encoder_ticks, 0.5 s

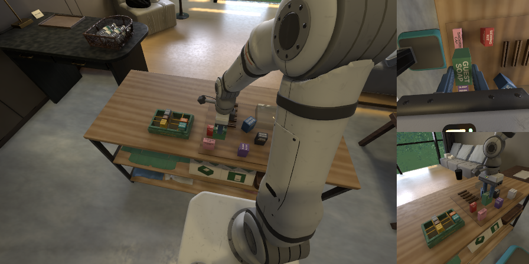R joints -22 19 126 0 35 -67, 439 150 181, 0 0 -100, 100 -1 0, 32. Torso joints 549. Base. Camera -6 163 770, 56 11 -82, 19 -98 0
1801,2262,3484,2045,2446,1283,32,549,0,0,2048

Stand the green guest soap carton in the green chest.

1675,2330,3320,2048,2541,1406,28,549,0,0,2048
